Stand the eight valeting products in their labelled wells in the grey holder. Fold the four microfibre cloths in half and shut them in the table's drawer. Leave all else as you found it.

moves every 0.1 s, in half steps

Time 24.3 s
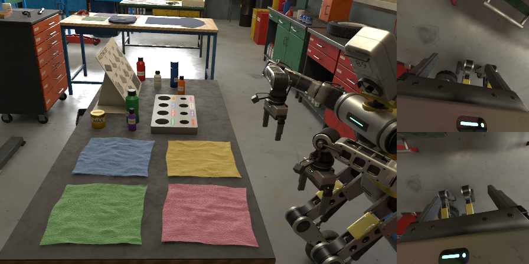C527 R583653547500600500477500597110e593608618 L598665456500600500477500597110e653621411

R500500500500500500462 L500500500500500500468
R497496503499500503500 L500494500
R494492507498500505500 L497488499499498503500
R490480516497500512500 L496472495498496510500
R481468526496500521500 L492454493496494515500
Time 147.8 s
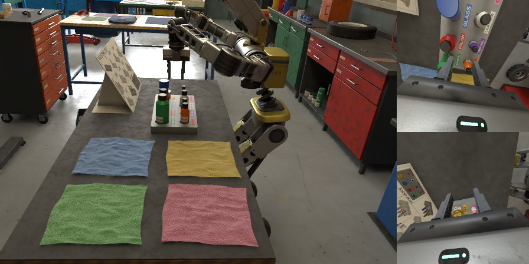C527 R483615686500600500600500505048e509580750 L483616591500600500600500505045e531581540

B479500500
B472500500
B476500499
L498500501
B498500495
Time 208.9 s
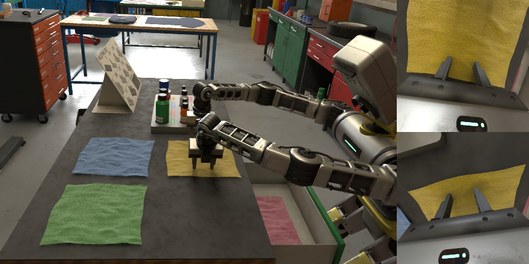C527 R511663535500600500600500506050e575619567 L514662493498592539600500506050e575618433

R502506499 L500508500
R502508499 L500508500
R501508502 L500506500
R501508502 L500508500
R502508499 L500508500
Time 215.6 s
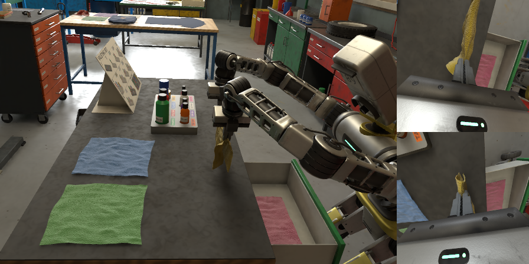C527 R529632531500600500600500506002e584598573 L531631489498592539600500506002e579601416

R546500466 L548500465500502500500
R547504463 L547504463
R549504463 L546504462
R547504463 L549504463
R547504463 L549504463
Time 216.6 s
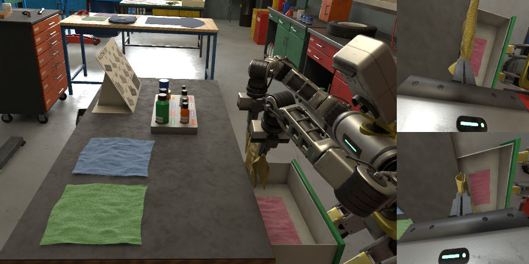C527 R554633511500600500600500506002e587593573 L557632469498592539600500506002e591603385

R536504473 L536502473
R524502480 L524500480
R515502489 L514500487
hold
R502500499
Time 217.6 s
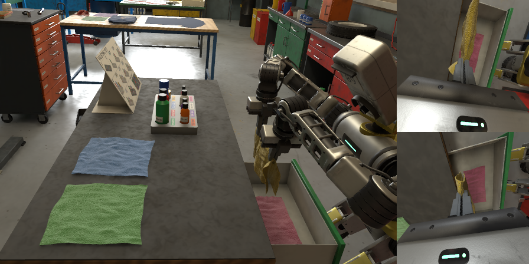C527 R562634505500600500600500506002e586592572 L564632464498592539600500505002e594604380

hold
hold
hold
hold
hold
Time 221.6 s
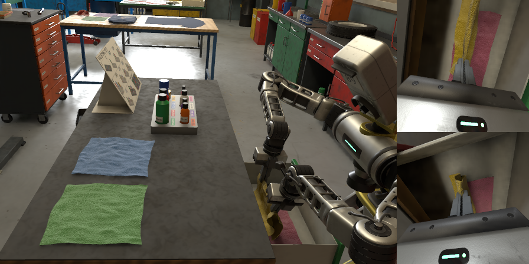C527 R572684506490599499599510506002e581610576 L573682464488591540599510506002e596625373

R522522501500500496500 L524522500500500496500
R522522501500500496500 L522522501500500496500
R522520501500500496500 L521522502500500496500e498502501
R521520502502500495500 L521520502499500494500e498502501
R521520502502500495500 L520518500
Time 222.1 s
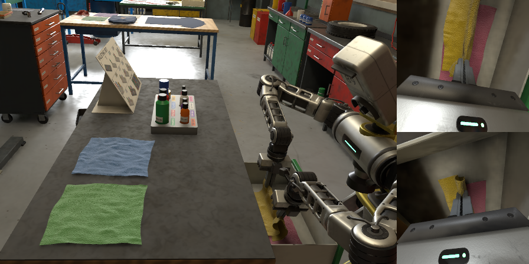C527 R578690506495600500600505506002e580614575 L580689465493591540600505506002e597628372

R521520502500500496500 L520520500499500494500
R518520501500500496500e496506500 L520520500499500494500
R518520501499500494500e497506497 L518520501500500496500
R518520501500500496500 L518520501500500496500
R519518503501500497500 L520518500
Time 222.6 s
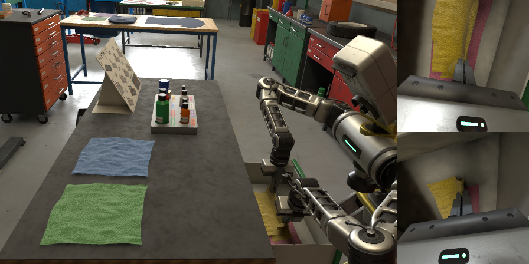C527 R583695506499600500600501506002e579616575 L585694465497592540600501506002e597631373

R519514503501500497500 L521514502
R518512501 L518512501
R515512500 L515512500
R511508500 L511508500
R507504501 L506506499499500498500
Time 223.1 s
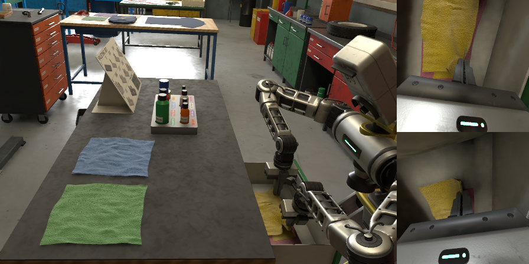C527 R587698506500600500600500506002e578619574 L589697465497592540600500506002e597633373

hold
hold
hold
R500502500500500500520 L500500500500500500520
hold
R503500501 L502500499
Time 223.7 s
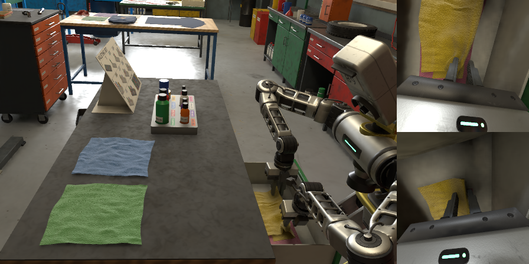C527 R587698507500600500600500506022e578619574 L589697465498592540600500506022e597633373

hold
hold
R502500499 L503500501
L504500500
R504500500 L504500500
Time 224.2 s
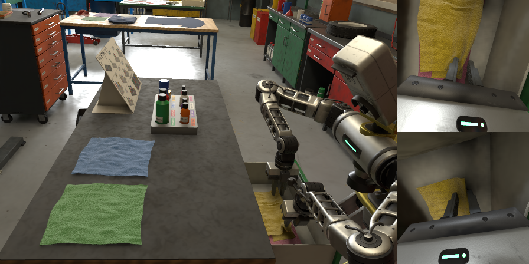C527 R588698507500600500600500506022e578619574 L590697465498592540600500506022e597633372

hold
hold
hold
R500496500 L500496500
R500492500 L500490500
R500482500 L500482500
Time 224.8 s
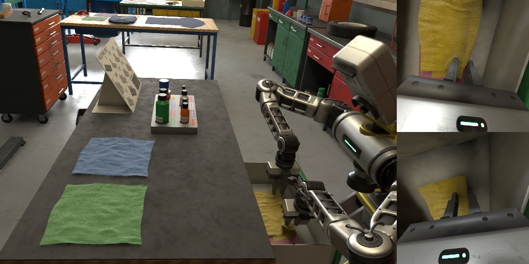C527 R589697507500600500600500506022e578619574 L590696465498592540600500506022e597633372

R500474500 L500476500
R498470501 L500470500
R498468501 L497466499498500501500
R493462499 L493464494491500500500
R489458500 L490460492484502498500
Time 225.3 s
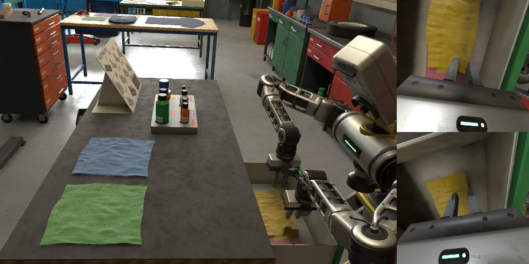C527 R587688507500600500600500506022e580614575 L589687464498593536600500506022e596628373

R485454500e511468506 L484458485478502499500
R480452500500502500500 L481454482473500499500
R478454501 L483456481471500500500
R481460502 L484460483473502499500
R487468501 L488470488479502498500
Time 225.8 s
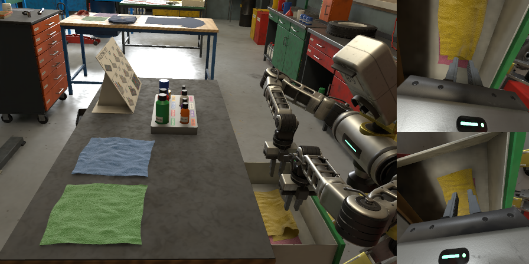C527 R583676507500600500600500505022e583607578 L585676460499599513600500505022e591616380

R491480500 L492480493488500499500
R496492500
L497498499498500501500
hold
L500500500
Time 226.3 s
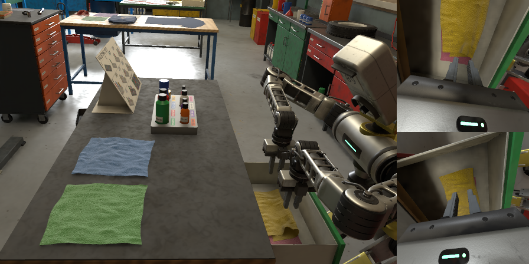C527 R582674507500600500600500505022e583606578 L584674459499600509600500505022e589614382

L500502500500500500512
L500504500
L500508500e500494504
L500516500497500499500e495498509
L501524502496500500500
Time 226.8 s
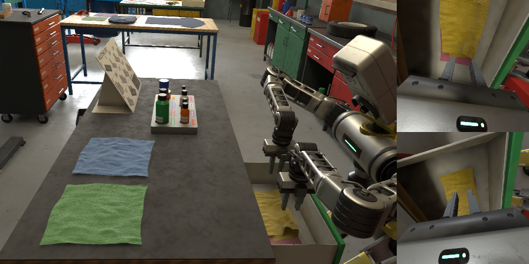C527 R582674507500600500600500505022e583606578 L584676459499600507600500505034e589613383

R500500500 L503532501496500500500
L503534501496500500500
L501534502493500499500
L500532500493500499500
L500530500496500500500
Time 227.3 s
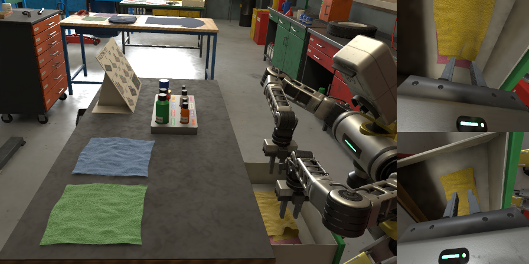C527 R582674507500600500600500505022e583606578 L585686459500600502600500505034e586617387

L501528502496500500500
L501520502
L500512500
hold
L500500500
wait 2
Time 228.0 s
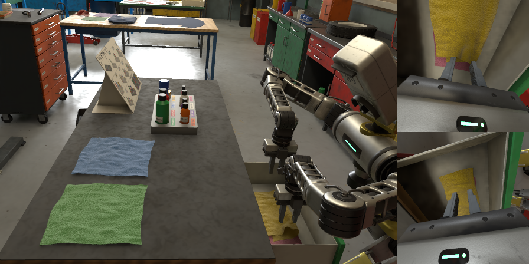C527 R582674507500600500600500505022e583606578 L585689460500600500600500505034e584620389

L500502500
L500506500
L500512500
L501516502
L501520502
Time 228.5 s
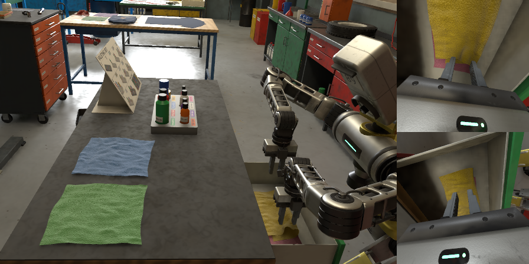C527 R582674507500600500600500505022e583606578 L585692460500600500600500505034e584621389

L501522502
L501524502498498501500
L501522502
L501520502500500500500
L500518500
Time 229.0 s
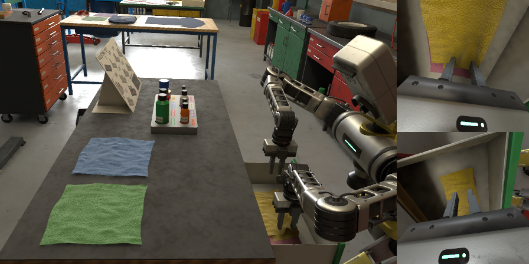C527 R582674507500600500600500505022e583606578 L585698460500600500600500505034e583625390

L498512501
L499508503
hold
hold
hold
L500500500500500500497
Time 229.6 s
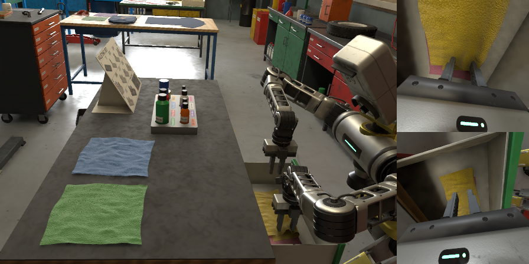C527 R582674507500600500600500505022e583606578 L585700460500600500600500505034e583626391

L499500498500500500496
hold
L500500500500500500497
hold
L500500500500500500497
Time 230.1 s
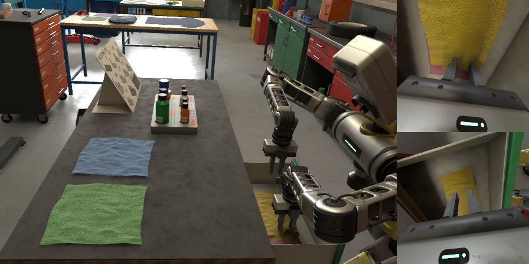C527 R582674507500600500600500505022e583606578 L585700460500600500600500505024e583626391

hold
L500500500500500500497
hold
L500500500500500500497
hold
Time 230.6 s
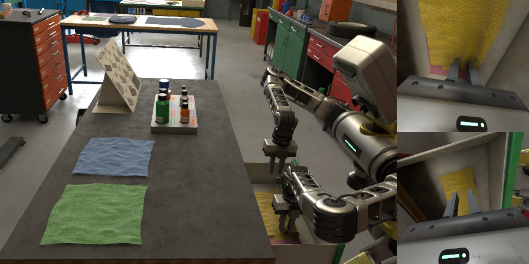C527 R582674507500600500600500505022e583606578 L585700460500600500600500505018e583626391

L500500500500500500497
hold
L500500500500500500497
hold
L500500500500500500497
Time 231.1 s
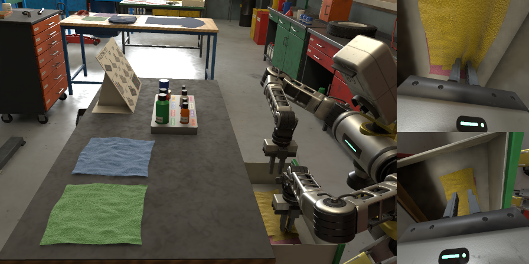C527 R582674507500600500600500505022e583606578 L585700460500600500600500505008e583626391

hold
L500500500500500500497
hold
hold
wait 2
L502496499500500500497
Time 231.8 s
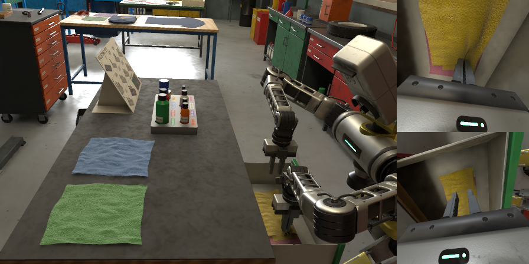C527 R582674507500600500600500505022e583606578 L585699460500600500600500505002e583626391

L504492498499500498500
L505488498500500496500e502486495
L505484498502500495507
L508482499501500493500
L510484498499500494500
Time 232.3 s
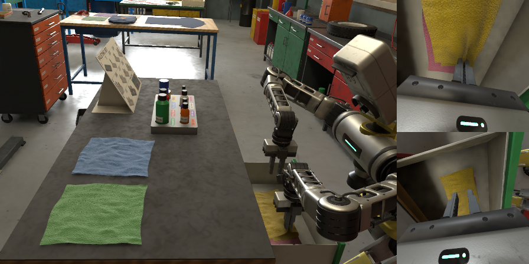C527 R582674507500600500600500505022e583606578 L586696460504600500600496505003e584623390

L514492496499500492500
L519498494500500491500
L519502494500500491500
L517504494500500491500
L514510496
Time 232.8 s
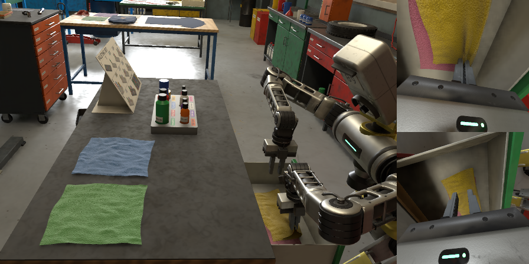C527 R582674507500600500600500505022e583606578 L591696458512599500599488505003e584624388

L510512498
L508514499
L506514499
L504510500
L503506501
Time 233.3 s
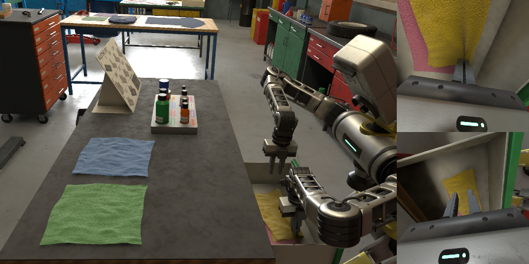C527 R582674507500600500600500505022e583606578 L593699458512599500599488505003e584626388

hold
L500502500
hold
hold
L500500500500500500523
hold
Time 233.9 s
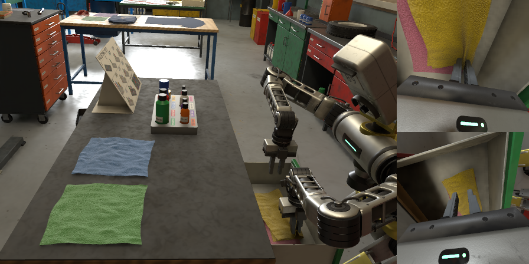C527 R582674507500600500600500505022e583606578 L593699458512599500599488505023e584626388

hold
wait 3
L500496500
L499492498
L497484499
L496478500
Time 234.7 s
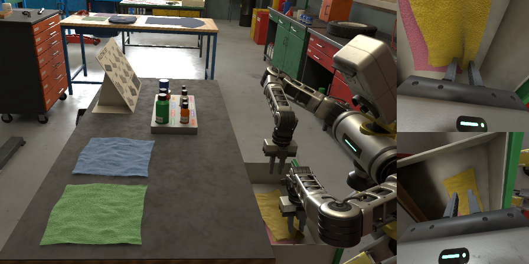C527 R582674507500600500600500505022e583606578 L593697458512599500599488505026e585625388

L496474500
L495470498
L492464497501500502500
L488458497500500504500
L484454494499500507500
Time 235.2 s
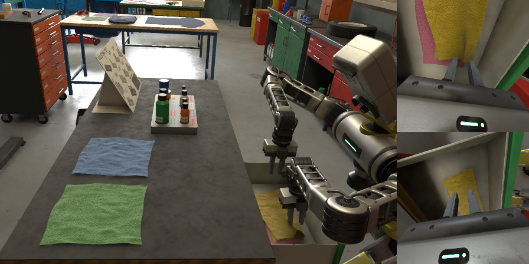C527 R582674507500600500600500505022e583606578 L591690457511599501599489505026e586620386

L483452492499500507500
L481450491500500509500e513464490
L481450491500500509500e514462492
L481452493501502506500
L484458494500502504500
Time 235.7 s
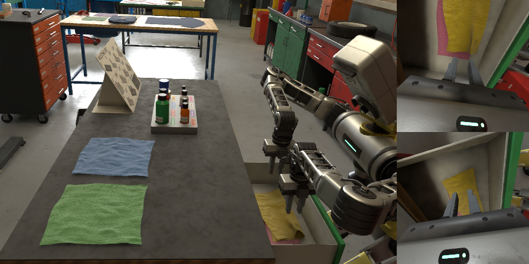C527 R582674507500600500600500505022e583606578 L586675455503600500600497505026e589612383

L489472494500500504500
L492484497
L497492499
hold
L500500500
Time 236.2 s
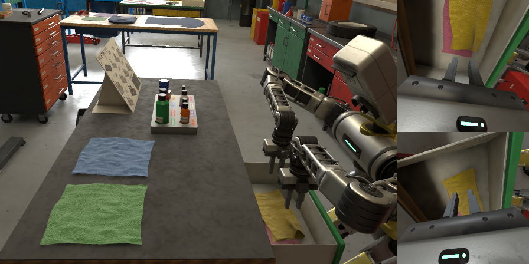C527 R582674507500600500600500505022e583606578 L584670454501600500600499505026e590610383

hold
R500498500500500500540 L500500500501500502540
R496492502502498499540 L497492497501496502540
R491480504504494500540 L490482493503492501540
R483462506507488501540 L483466488507486501540
R475448509509482500540 L477452482510482502540
